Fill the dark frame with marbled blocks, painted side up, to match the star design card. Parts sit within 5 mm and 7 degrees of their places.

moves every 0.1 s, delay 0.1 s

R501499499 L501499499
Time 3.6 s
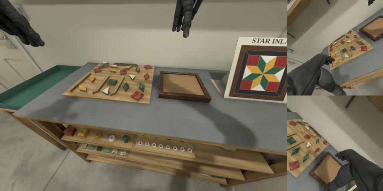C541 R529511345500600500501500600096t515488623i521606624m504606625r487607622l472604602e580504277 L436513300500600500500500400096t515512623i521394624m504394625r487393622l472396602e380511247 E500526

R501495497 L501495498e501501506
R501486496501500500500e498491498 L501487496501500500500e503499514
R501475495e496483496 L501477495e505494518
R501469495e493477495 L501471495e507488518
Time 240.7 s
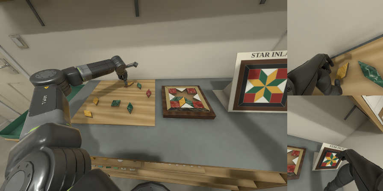C541 R601516321500600500558500581096t515488623i521606624m504606625r487607622l472604602e597508234 L457603410500600500518500402027t516483607i516424608m507456574r490460566l479461560e408546327 E536535

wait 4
L501498498
L502498498
hold
hold
hold
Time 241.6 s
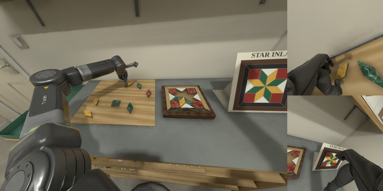C541 R601516321500600500558500581096t515488623i521606624m504606625r487607622l472604602e597508234 L457602410500600500518500402027t516483607i516424608m507456574r490460566l479461560e408546327 E536535

L504501500500501500500
L507505501
L509510501500501501500
L508513501500501501500
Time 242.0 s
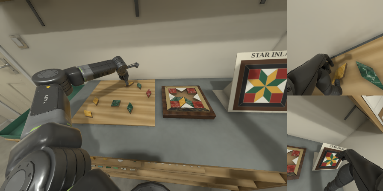C541 R601516321500600500558500581096t515488623i521606624m504606625r487607622l472604602e597508234 L459604410500600500517500401027t516483607i516424608m507456574r490460566l479461560e409546327 E536535

L505513500
L502509500
L500504499
L500500498
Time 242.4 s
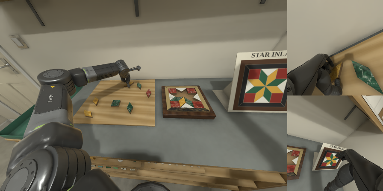C541 R601516321500600500558500581096t515488623i521606624m504606625r487607622l472604602e597508234 L461609411499600499516500401027t516483607i516424608m507456574r490460566l479461560e411547329 E536535

hold
Lt500497500i500503500
Lt501494500i501505500
Li501505500
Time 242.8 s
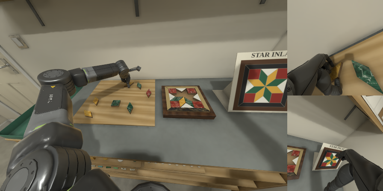C541 R601516321500600500558500581096t515488623i521606624m504606625r487607622l472604602e597508234 L461609411499600500516500401025t516481607i516425608m507456574r490460566l479461560e411547329 E536535

Li500505500
Li500505500
Lt499504499i500501499
Lt500499498i501504498m500500499r500500499l500500499
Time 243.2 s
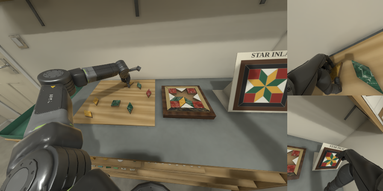C541 R601516321500600500558500581096t515488623i521606624m504606625r487607622l472604602e597508234 L461609411499600500516500401019t517478607i517431608m507456574r490460566l479461560e411547329 E536535

Lt500493498i501507497m500500497r500500497l500500497
L500497499t501490498i502509497
L500491499m500500497r500500497l501500497
L502484498501501500500t501489497i502511496m500500497r500500497l501499497
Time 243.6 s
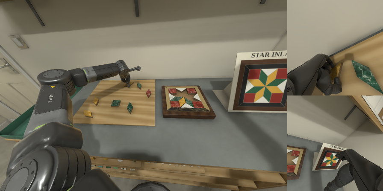C541 R601516321500600500558500581096t515488623i521606624m504606625r487607622l472604602e597508234 L461609411499600500516500401018t517477606i518432607m507456571r490460563l479461557e411547329 E536535

L509478492501504500500i501512496m500500497
L519476485500507500500m500500497r500500497l500500498e499492499
L531478477500511499500i502512495m500500497l500500498e500491500
L541483472500515500500t500489496m500500497r500499497l500500498e504492501
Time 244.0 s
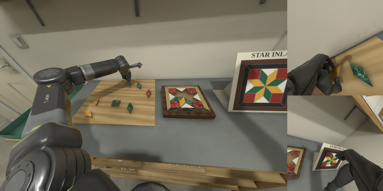C541 R601515321500600500558500581096t515488623i521606624m504606625r487607622l472604602e597508234 L466601407500600500510500400018t517477607i517432608m507456567r490460560l479460554e410545328 E536535

L546487470500518500500e506495503
L548488470500518499500m500499498l500499498e509494504
L547490470500518498500e511495505
L548490471500518498500m500499498r500499499l500499499e513494506
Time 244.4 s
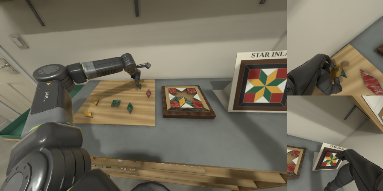C541 R601516321500600500558500581096t515488623i521606624m504606625r487607622l472604602e597508234 L484596396501600501485501401018t517477607i518432608m507456564r490459557l479460552e412542329 E536535

L548492471500519498500e516494507
L549492472500519497500e517493507
L549494472500518497500r499499499l500499500
L549495472499519496500
